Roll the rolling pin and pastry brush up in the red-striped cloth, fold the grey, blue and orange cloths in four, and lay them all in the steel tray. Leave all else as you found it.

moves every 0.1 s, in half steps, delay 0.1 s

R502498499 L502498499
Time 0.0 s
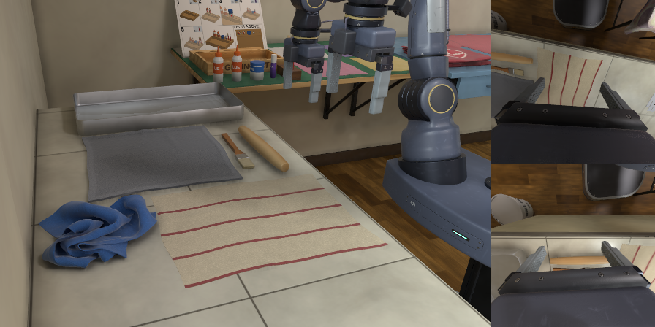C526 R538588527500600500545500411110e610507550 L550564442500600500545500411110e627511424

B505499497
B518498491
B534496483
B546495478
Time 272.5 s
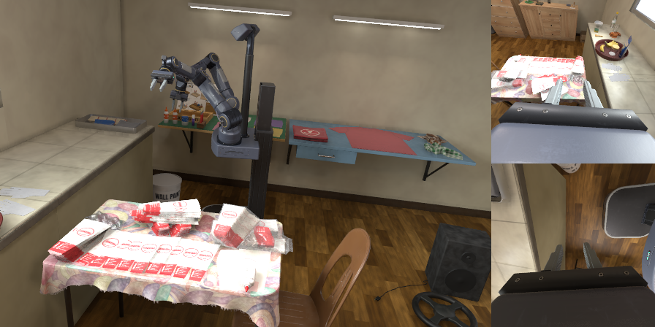C521 R408652860483598499598517504040e454571925 L408591719487547413401500515040e444589838

B426508514
B426509514
B426509513
B425509513
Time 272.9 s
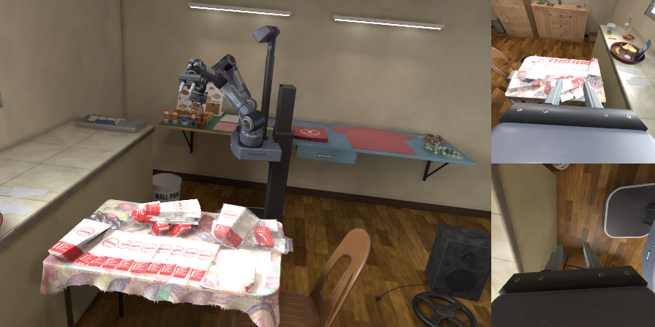C521 R436652854483599498598517508040e483571920 L442591713490547413401500511040e477589832

B426509514
B426509514
B429508513
B430508512
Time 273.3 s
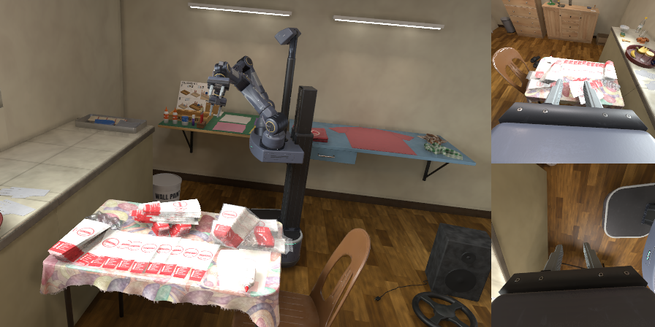C521 R468651848483598498598517512040e512571916 L480591708494547412400500507040e510589829

B431508513
B434508512
B437508512
B438508511
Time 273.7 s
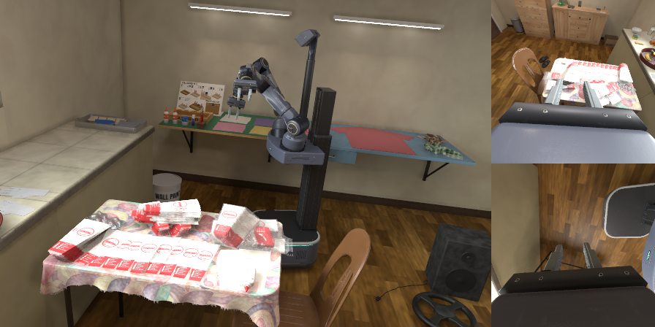C521 R498652844483598497597517515040e539572914 L514591705497547412400500503040e540589826

B441507511
B444507510
B446506510
B451506509
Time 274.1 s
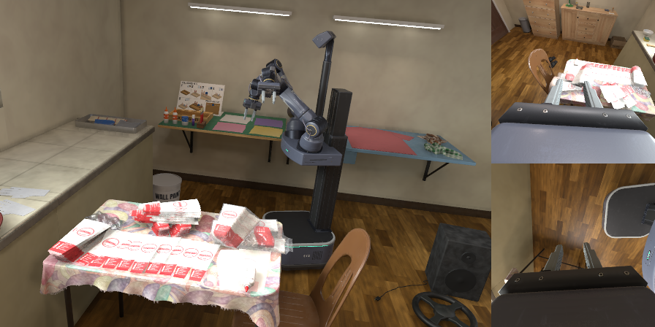C521 R526651841483598496597517519040e562571913 L547591702500547412400500500040e566589825

B454506508
B458505507
B462504507
B466504507
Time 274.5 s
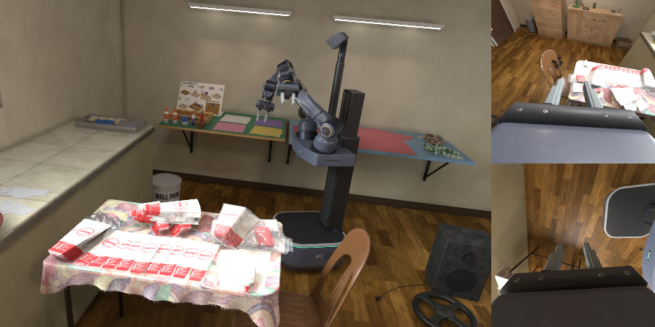C521 R544652840483598496596517521040e579572912 L568591702502547412400500498040e585589825

B470504506
B474504505
B478503504
B482502503
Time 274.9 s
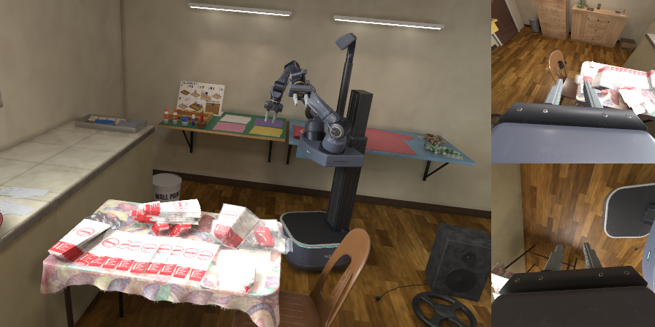C521 R554652839483598496596517522040e590572912 L580591701503547412400500496040e597589824

B487502502
B492501502
B496500501
hold
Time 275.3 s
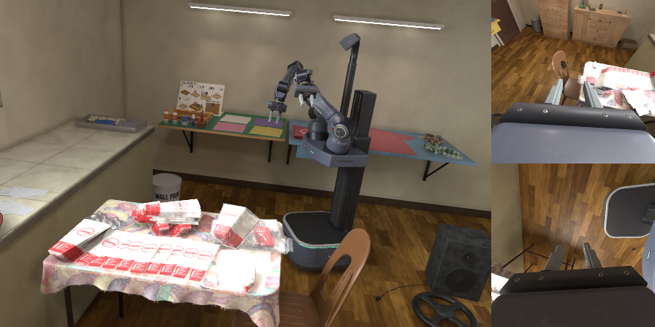C521 R558652839483598496596517523040e594572912 L585591702504547412400500496040e602589825

hold
hold
R498484506505488506500
R493472512510478510500
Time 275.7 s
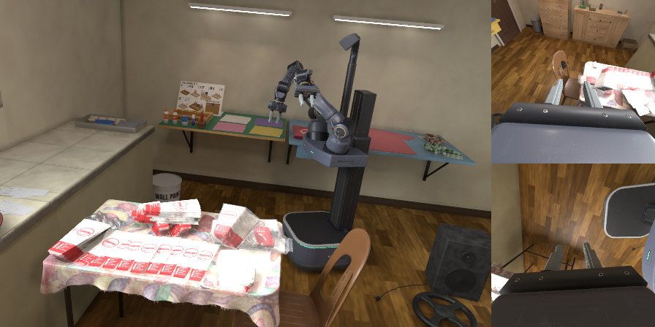C521 R558651840482598497595518526040e595571912 L585591702504547412400500496040e602589825

R492466514512474511500
R492468514512474511500
R490466513510474513500
R490466513510474513500
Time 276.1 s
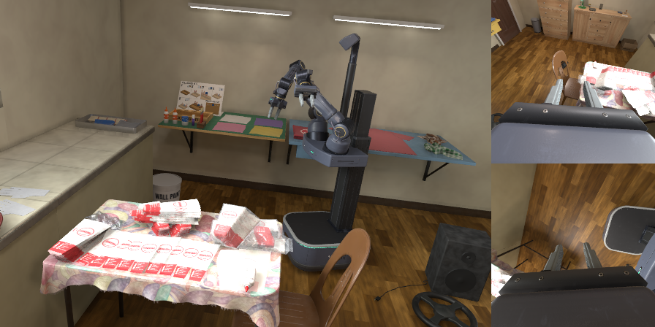C521 R555643843473596500586524546040e598569914 L585591702504547412400500496040e602589825

R490468513512474511500
R489468514513474512500
R490468513513474512500
R490466513512474514500
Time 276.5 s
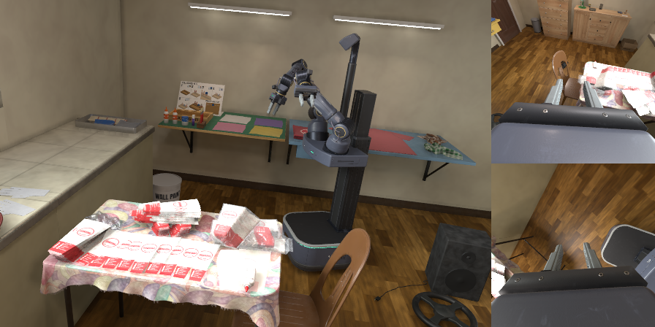C521 R553637846465593503572525564040e602568915 L585591702504547412400500496040e602589825

R490466513510474513500
R490466513512472511500
R490466513512474511500
R490466513510474513500
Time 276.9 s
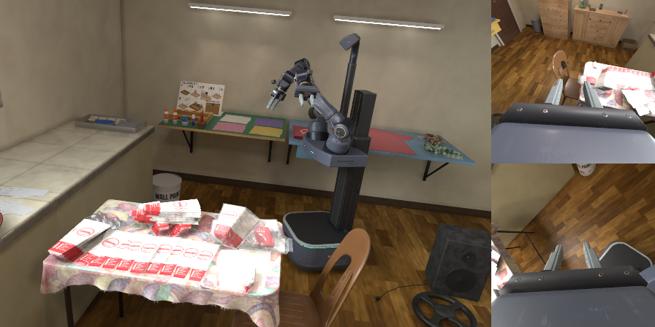C521 R550629848456590503556525579040e607566918 L585591702504547412400500496040e602589825

R492466511510474513500
R493466512512474511500
R492468511512474511500
R492468511510474513500
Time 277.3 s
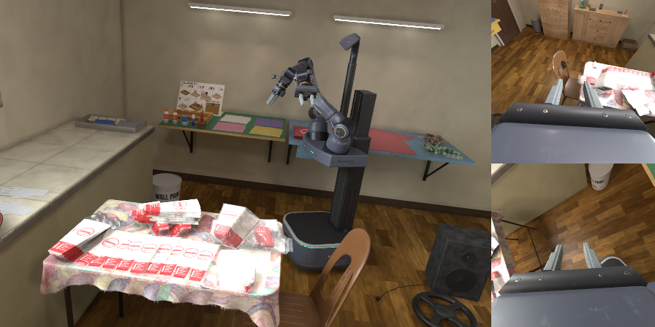C521 R548622851448585500536522591040e613564921 L585591702504547412400500496040e602589825

R492466511512474514500
R492466511512474511500
R490466510512474511500
R492464511512474514500
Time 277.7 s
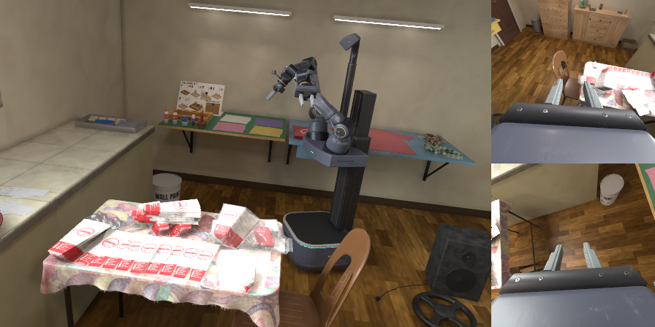C521 R545614853439579495513515598040e620563923 L585591702504547412400500496040e602589825

R493466510510474513500
R493466510512474511500
R492466511512474511500
R492466511510474513500
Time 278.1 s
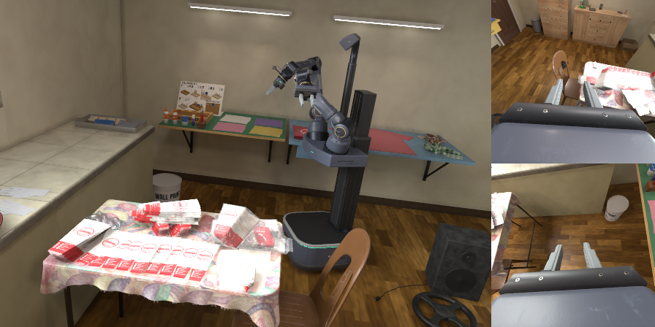C521 R543608855435575490495508600040e629561924 L585591702504547412400500496040e602589825

R493466510510474513500
R493468510512476511500
R495478506507484508500
hold
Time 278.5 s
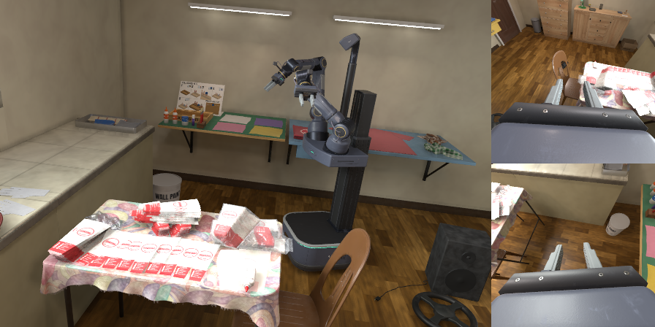C521 R541602857431571484478500598040e636561923 L585591702504547412400500496040e602589825

hold
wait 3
R504500501
hold
R504500501
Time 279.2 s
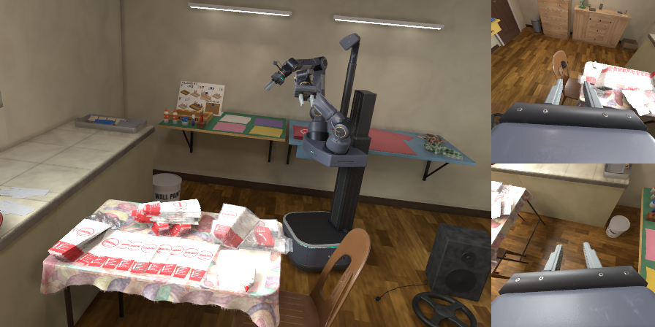C521 R541602857431571484478500597040e636560923 L585591702504547412400500496040e602589825

hold
hold
hold
R503498500 B502503502
